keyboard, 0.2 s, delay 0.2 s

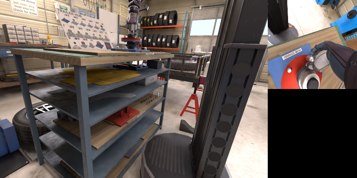R -1 -92 873, 5 93 38, -13 38 -92, 27, tips 13 20 104, 20 59 105, 5 60 105, -8 33 51, -18 33 46. Base. Camera 891, 2 30 95, 100 -5 0

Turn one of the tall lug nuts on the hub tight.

> f1 w1 q23 x2 thumb 0 5 1 index 0 -2 1 middle 1 -4 1 ring 0 0 3 little 0 0 4
